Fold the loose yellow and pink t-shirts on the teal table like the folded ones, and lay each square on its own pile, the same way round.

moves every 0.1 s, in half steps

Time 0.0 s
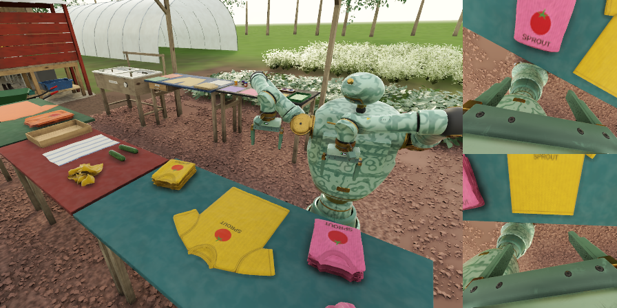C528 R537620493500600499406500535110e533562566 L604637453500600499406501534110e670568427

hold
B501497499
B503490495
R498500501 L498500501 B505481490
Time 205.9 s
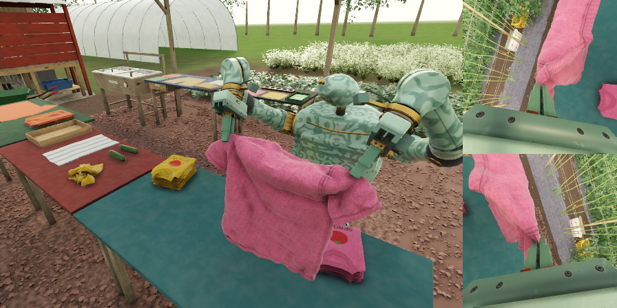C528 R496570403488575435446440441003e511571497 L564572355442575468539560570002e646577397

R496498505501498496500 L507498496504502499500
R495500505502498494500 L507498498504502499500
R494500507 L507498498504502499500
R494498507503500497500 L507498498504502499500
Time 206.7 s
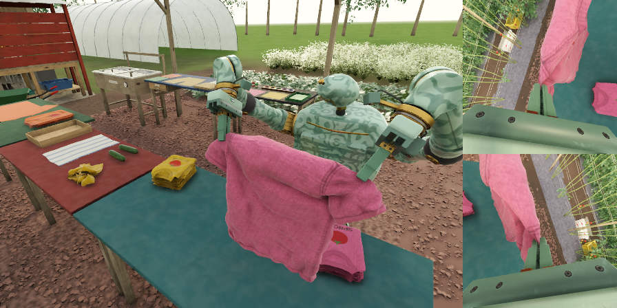C528 R494570405494577436443445439003e513571496 L566572353442578475541554574002e644575398

L501498502
hold
hold
hold
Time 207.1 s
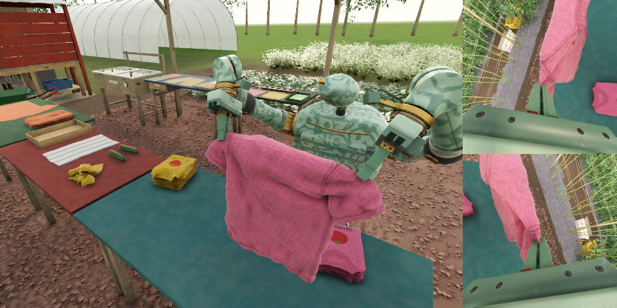C528 R494570405494577436443445439003e512571496 L566572353442578475541554573002e644575398

hold
hold
hold
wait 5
B500498500
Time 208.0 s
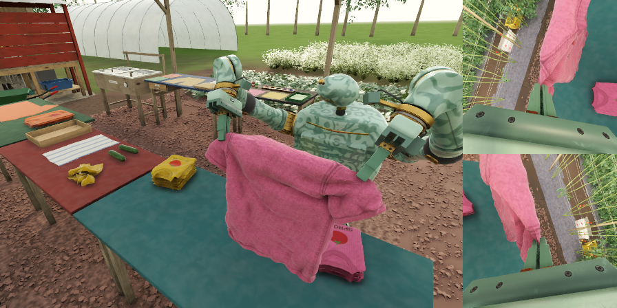C528 R494570405494577436443445439003e512571496 L566572353442578475541554573002e644575398

B500492500
B500483500
B499473500
R495500505 B499463501
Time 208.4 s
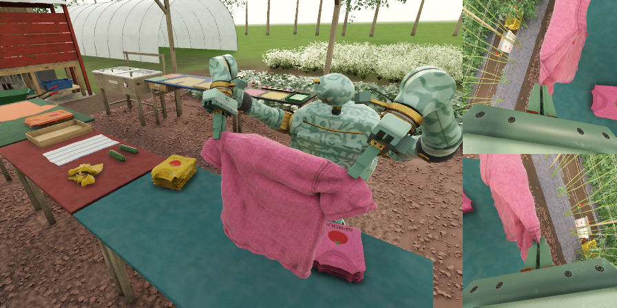C528 R489570409494577437444445439003e507571500 L561572357442577475541554574002e639575402

B499455501
B500448501
B500444501
B499441501
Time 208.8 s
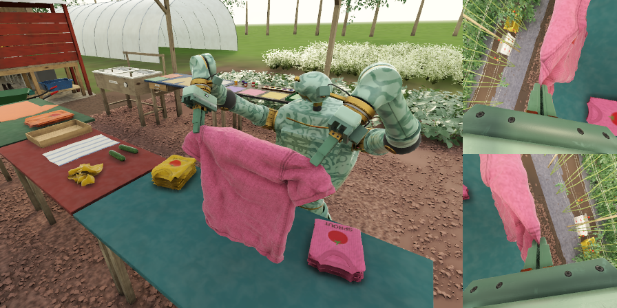C528 R471570421494577436444445439003e490571513 L544572370442578475541554574002e621575415

B499440500
B499441500
B499444501
B499449501
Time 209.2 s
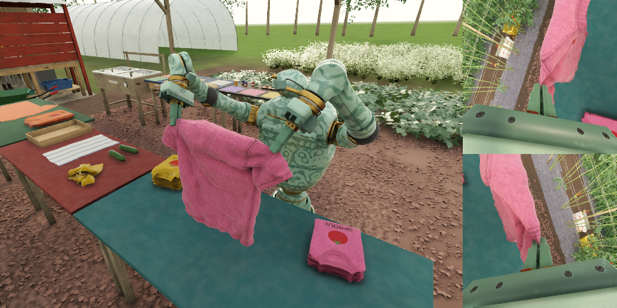C528 R450570437494577436444445439003e469571528 L523572386442578474541554574002e601575431

B499455501
B499463500
B500472500
B500482500
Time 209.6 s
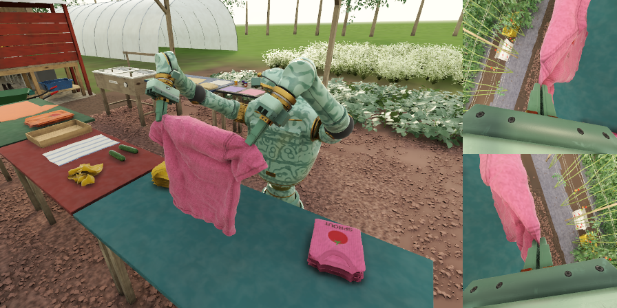C528 R437570447494577436444445439003e456571538 L510572396442578474540554574002e588575441

hold
hold
hold
hold
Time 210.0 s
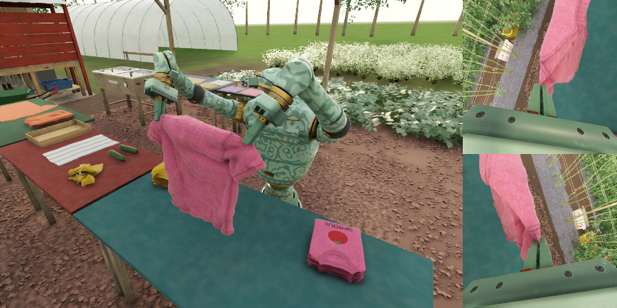C528 R437570447494577436444445438003e455571539 L509572396442578474540554574002e587575442

hold
hold
hold
hold
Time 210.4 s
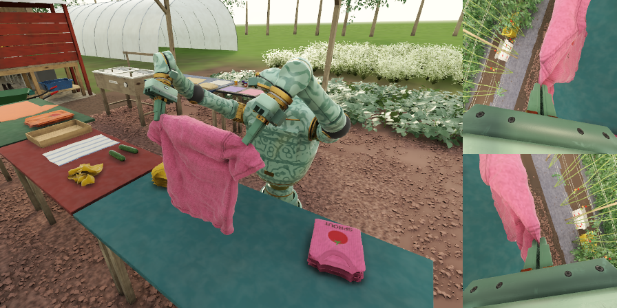C528 R436570448494577436444445438003e455571539 L509572396442578475540554574002e587575442

hold
hold
hold
hold
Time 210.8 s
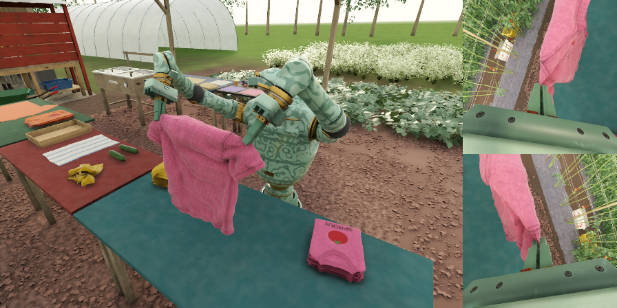C528 R436570448494577436444445438003e455571539 L509572396442578474540554574002e587575442

R497500495499500502500 L497500495498500501500
R492502490496502505500 L491502489495498503500
R486506482494502507500 L484506481493498504500
R479510478494504509500 L480508476490498506500
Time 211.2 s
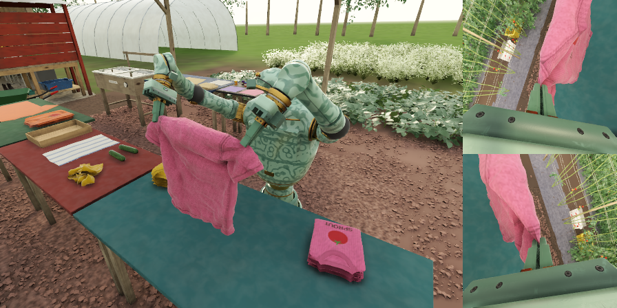C528 R434571445491575435445442440003e455572538 L507573394441576472539557572002e586576442

R477514471493504511500 L475512470488498507500
R475516468492504512500 L472516465488496507500
R475520468492504512500 L472520465488496507500
R475522470492504512500 L473524470488498507500
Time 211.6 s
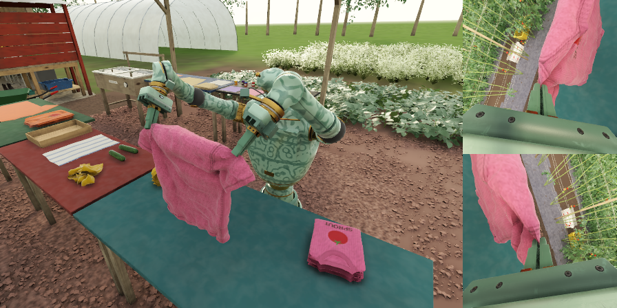C528 R429575438483571431448434445003e455575535 L501577387438570464535565568002e583580441

R478526473492504512500 L477526471490498508500
R482530474493504511500 L478528473490498508500
R483534479494504509500 L481532478490498506500
R486538484494502507500 L486538482493498504500
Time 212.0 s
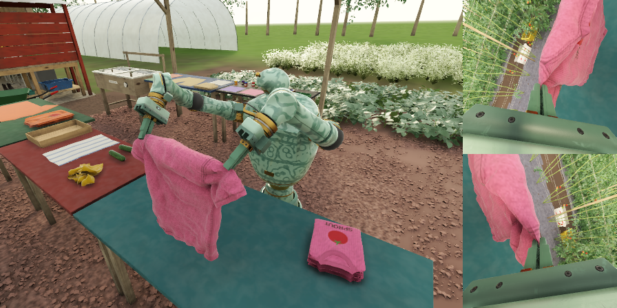C528 R424582432476566429452428450003e453580533 L496583381436564458531571563002e582586439

R492542492 L492544490
R497544497 L497544497
R502546501e479518515 L500546500
R503546505502500501500 L501546502
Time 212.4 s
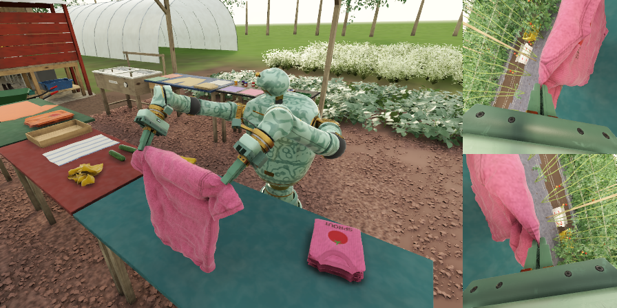C528 R423592431475564428453427451003e449585536 L494593379435563457530573562002e584593436

R506546510504500499500 L506546508503500497500
R511542513505500497500 L510542515e526516488
R517536523505500497500 L518536524505500495500
R524530533507500498500 L525530532506500493500
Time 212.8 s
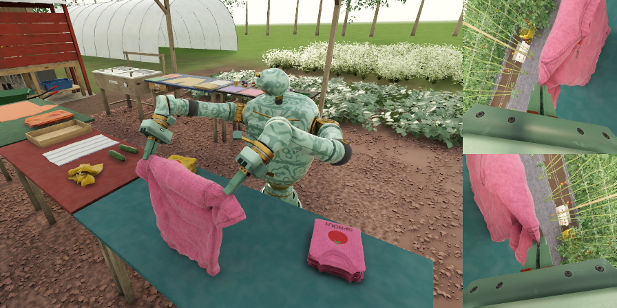C528 R425601433475567430452429449003e445589540 L496603382437565458531571564002e590597434

R525526538507500496500 L525528536506502493500
R525524536507498496500 L525528536506502493500
R526528534507498496500 L526528534506502493500
R524530533507498496500 L526528534505502495500
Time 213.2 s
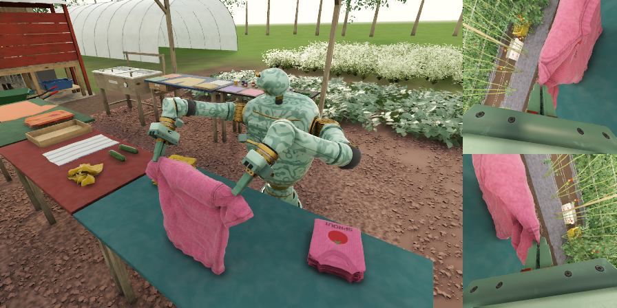C528 R431607441478571433450433445003e441591547 L502609389440570462535566566002e598600432

R524530533507498496500 L524530533505502495500
R524528533507498496500 L522532533506502493500
R524530533507498496500 L522532533506502493500
R524530533507498498500 L525532532506502493500
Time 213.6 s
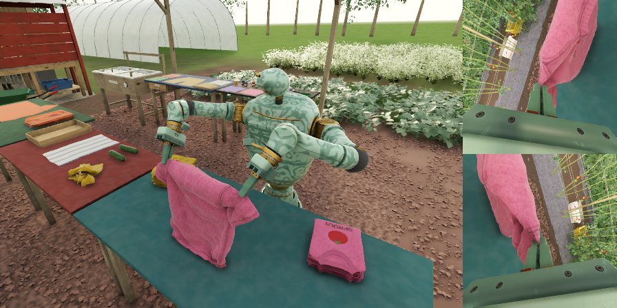C528 R436614448481575437449437441003e438592552 L507616397442573465538562568002e604603431

R523532531507498498500 L525532532506504493500
R523532531507498496500e492502521 L523532531505504495500
R523534531507498496500e493502517 L521534531505502495500
R521534531507498496500e493506517 L521534529506502493500
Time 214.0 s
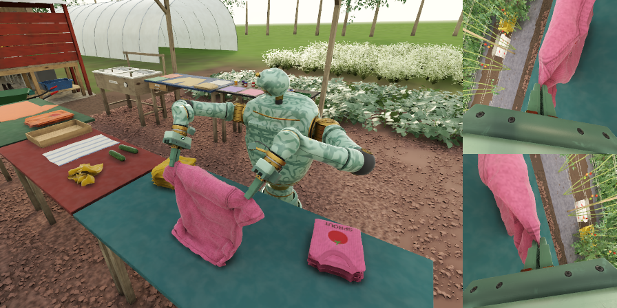C528 R440622454483578440449441438003e436594557 L511624403444577469541558570002e610606431

R521536529509496496500 L523536529504502493500
R521534529509496498500 L521536529504502493500
R521536529507498498500 L521536529506502493500
R521536529507498498500 L519536528506504493500
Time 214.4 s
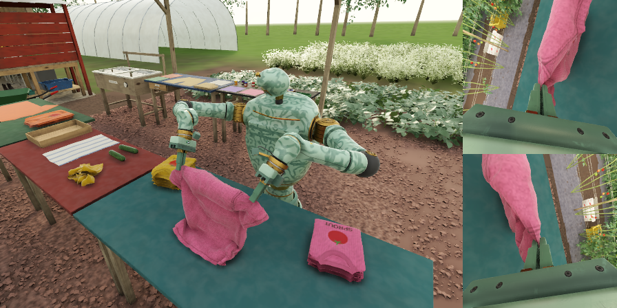C528 R445630460486582445449446433003e434596560 L516632409447580473545554571002e614608431

R521536531507498498500 L519536528504504493500
R521536529507498496500 L521536529504502493500
R521536529509498496500 L521536529506502493500
R521534531509498496500 L521536529506502493500
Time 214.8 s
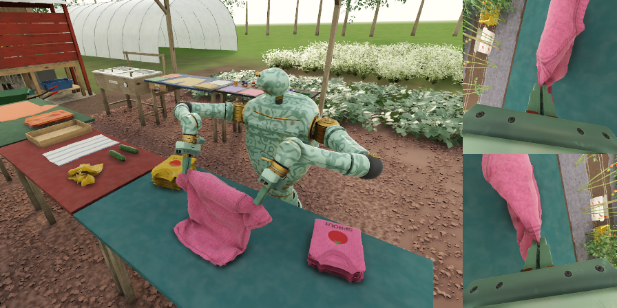C528 R449638467488585449448451430003e433598563 L520640415451584477549549572002e618610432

R521534531509498496500 L521536529506502493500
R521536531509498496500 L521536529506504493500
R521536529509498498500 L521536529506504491500
R521536529509498498500 L521536531506502491500
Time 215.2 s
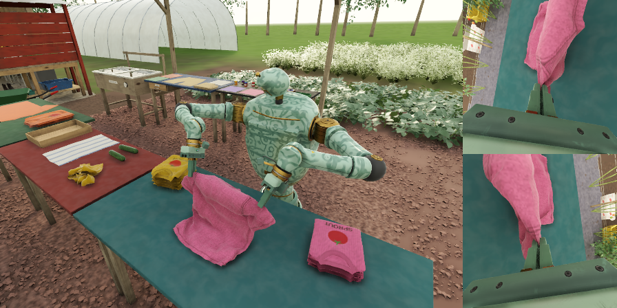C528 R454646473491589455449457426003e433600565 L525648421455587481553543573002e621613432

R521534531509496496500 L521536531506502491500
R523534531510496494500 L523536529506502491500
R523534531509498496500 L523534529506502491500
R523534531511498497500 L521534531506504491500
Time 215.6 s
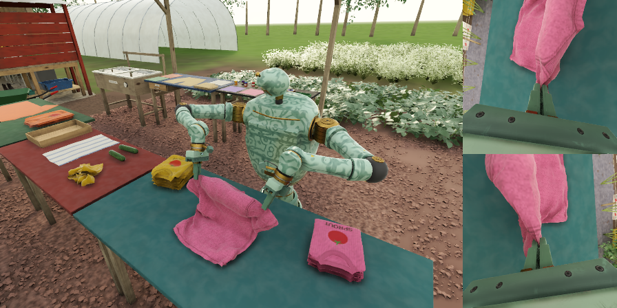C528 R458654479494592460449463422003e432603567 L530656428460590486556537574002e623615433

R523534531511498497500 L523534531506504491500
R523534531510498494500 L523534531506502491500
R523532531510496494500 L523534531508504492500
R522532533512496495500e499502504 L523532531508504492500
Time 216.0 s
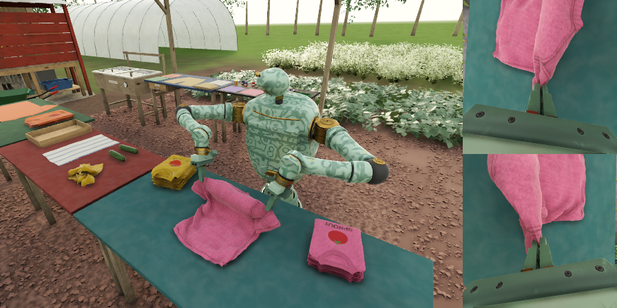C528 R463662486498595467450471419003e432605568 L534664435465593492560529574002e626617433

R524532533512496495500 L524532533508504492500
R526530534512498495500 L526532534509504490500
R525528536512496495500 L526528534509504490500
R525526536512496495500 L526526534509504490500
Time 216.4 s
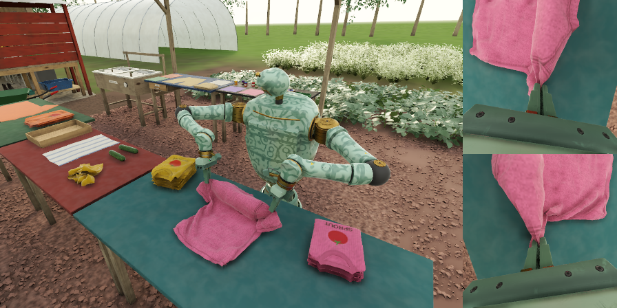C528 R468669493502597476451480415003e431606569 L540670442471596499564521574002e627619434

R527524538512496495500 L527526538509506490500
R527520538512496495500 L527522538508506492500
R526516534510494494500 L525516536506504491500
R523514531507494496500 L523512531506504493500
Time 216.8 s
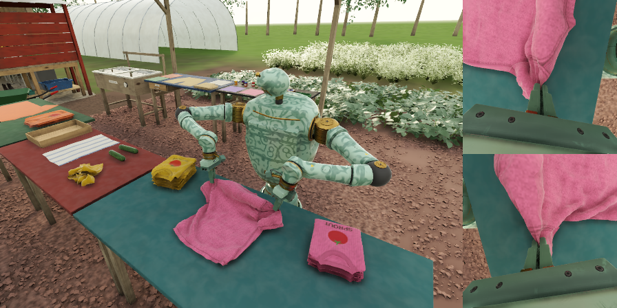C528 R474673501507598484453489412003e431608570 L545675450477597505568512573002e629620435

R516510525507496498500 L517510523504504495500
R512504516 L512506516504504495500
R508500508502500499500
R503500503502500499500 L501500502
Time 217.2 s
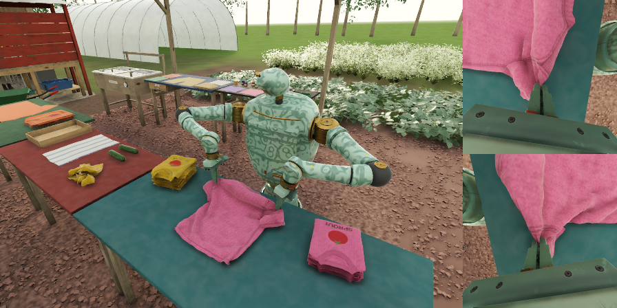C528 R477675505508599487454492411003e431608570 L548677453480598508570508571002e630621435

hold
hold
hold
hold
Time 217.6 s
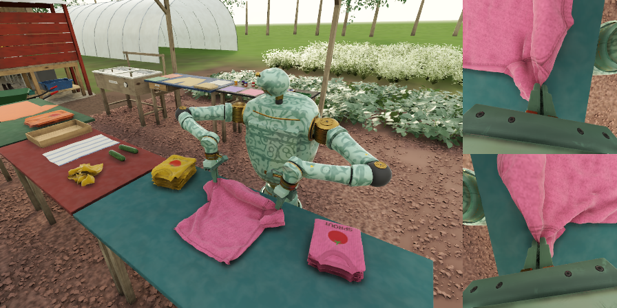C528 R477675505508599488454493411003e431608570 L548677453480598508570508571002e629621435

hold
L501498502
R501500504 L503500503
R504504507 L505504505
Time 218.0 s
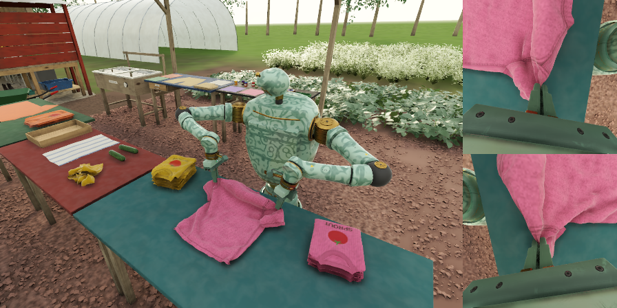C528 R477675505508599488455493411003e431608570 L548677454480598508570508571002e630621435

R508506510500498500500 L508506510
R509508513 L511508513499500502500
R510510515498498501500 L512510516
R512512518 L512512516498502501500
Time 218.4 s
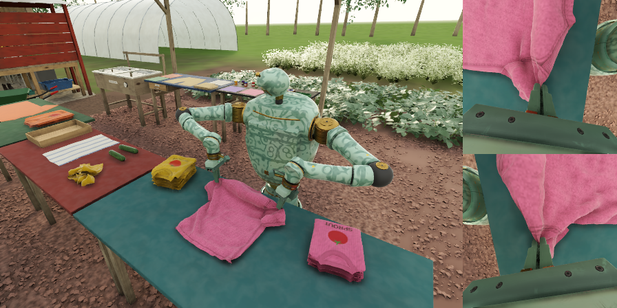C528 R479677508508599487456492411003e431610571 L550679456479598508570509571002e632622436

R512512518 L514514518
R512512518499498502500 L514514518
R514512518498498501500 L512514516498502501500
R514514518498498501500 L512514516
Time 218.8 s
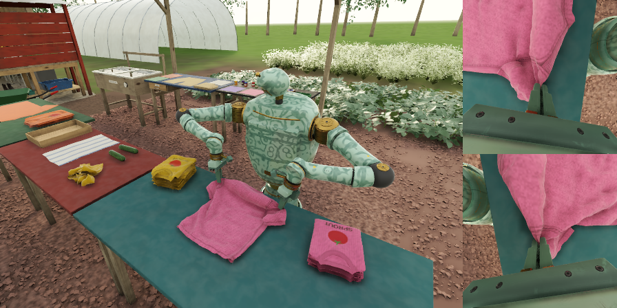C528 R481680511507599486457490410003e431611573 L553683460478597506571511570002e634624437

R512514518497498503500 L514512518498502501500
R510514515497498503500 L512514516496502501500
R510516515497500503500 L511518513495500503500
R509518513497500503500 L507520512495500503500
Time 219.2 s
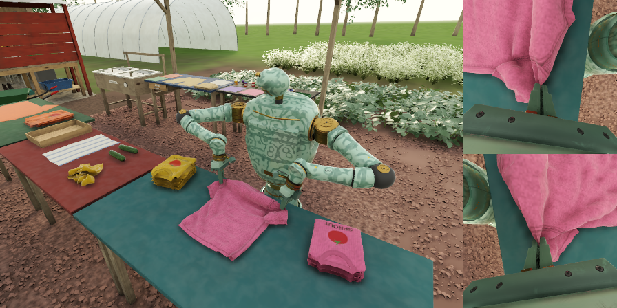C528 R484684515505598483458487410003e431614574 L555686463477597504571514569002e636626438

R506518510495500503500 L506518510497500503500
R505516505 L505516505497500503500
R503514503498500501500 L503512503
R501510502 L502508501498500501500
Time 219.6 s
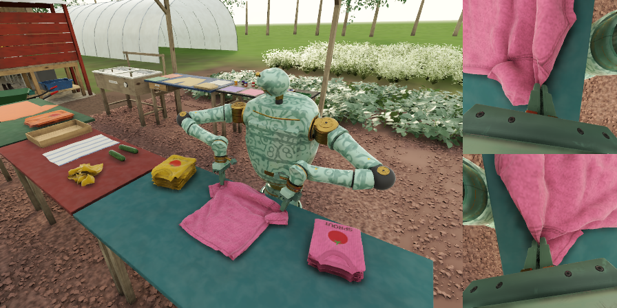C528 R484688515503598481458484411003e431617574 L556689464475597502571517569002e637628439

L500504500
hold
hold
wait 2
R500498500500500500507 L502500501501500498510
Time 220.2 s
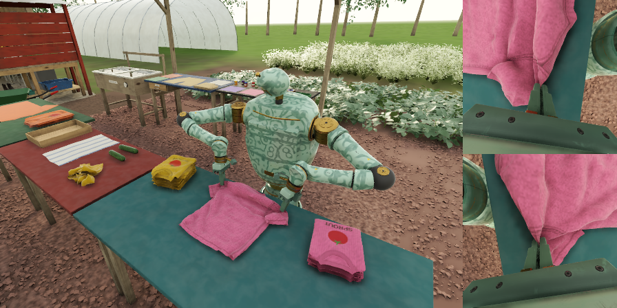C528 R484688516503598481458484411007e431617575 L556690464475597501570517569002e637628439

R500498500502500499517 L502498501502500499518
R502498501 L499496502503500497500
R501496502503498497510 L501496502503500497528
R501496504505498495500 L503498503505502497500
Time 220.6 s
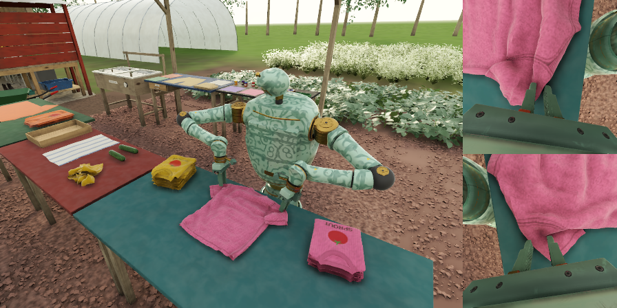C528 R484687516505598483458487410030e431617574 L556689464477597503571514569030e637628439

R500498508507500496500 L508498502507502496500
R500498515510500494500 L514498504510502492500
R500498523510500492500 L521498508510502492500
R501498527510498492500 L525498509510500492500
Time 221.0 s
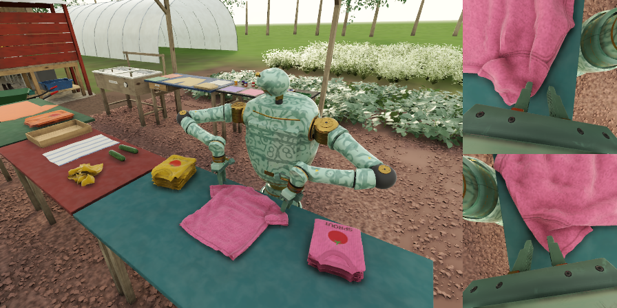C528 R484687519510599490458495409030e431616576 L559689465482598511572506569030e638626439

R500496529510498492500 L526496509510500492500
R498488524510500492500 L525488507510502492500
R497476520510500494503 L522476504508502494503
R495462511 L513460499
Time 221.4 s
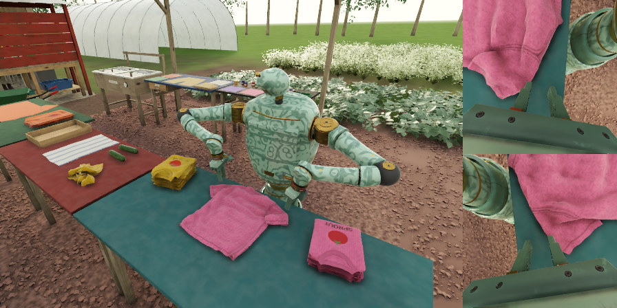C528 R484683524515599497459503409033e431614580 L564685466487598517573498568033e641624440

R494448500501500498504 L502448494501500498504
R489434480498500499500 L486434484500500500500
R481424462497500503503e500450485 L470424473498500501503
R472420445 L458420457497500503500e464458482
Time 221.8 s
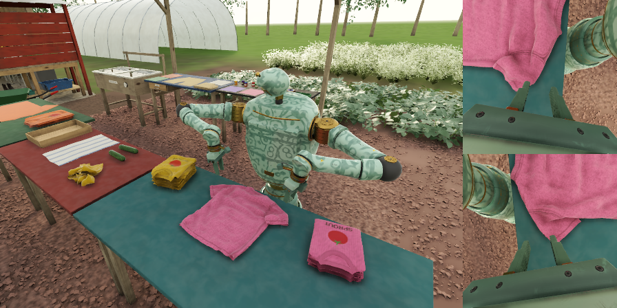C528 R480668519514599495459501409040e431606580 L560670462486598516573499569040e639618438

R466420435497500503500 L450420447497500503500
R464426428 L445424444495500503500
R464432428497500503500 L444430445495500503500
R468440435495500503500 L449440451497500503500
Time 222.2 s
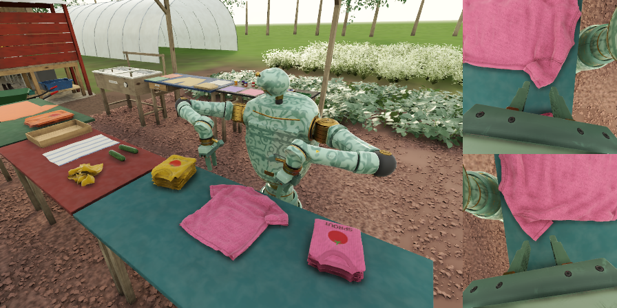C528 R473653503512599493459499409040e432597572 L548655449484598514573502569040e630609434

R475452448495502503500 L459452462497500503500
R487474472 L475472479
R496490491498500501500 L491490494498498501500
hold
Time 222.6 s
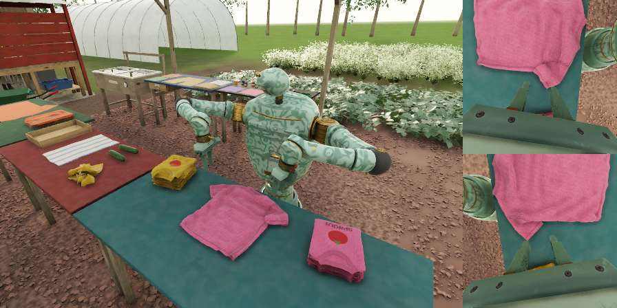C528 R470648498511599491458497409040e433593568 L543650445483598512572504569040e624606433

R501500502
hold
hold
L500500500
R499502502
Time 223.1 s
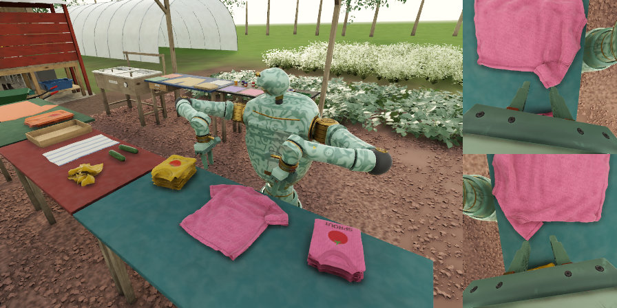C528 R470648498511599491458497409040e433594568 L544650445483598512572504569040e624606433

L500500500
hold
hold
R501498502502504501500 L502500501501496498500
